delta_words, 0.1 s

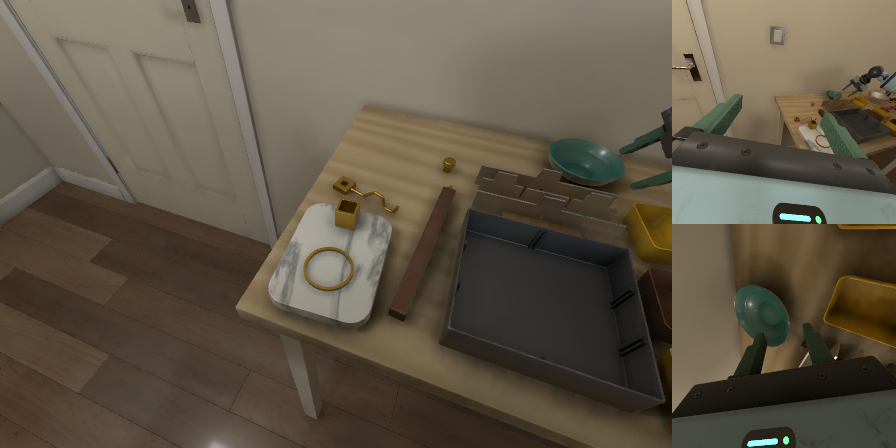R 492 347 425, -8 87 49, 13 49 -86, 51. L -319 99 226, 63 10 77, 75 13 -64, 110. Base. Head 7 49. Camera 435, 0 76 65, 100 0 0

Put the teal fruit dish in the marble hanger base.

R left 1 down 5 away 1 tipaway 0 B500500500
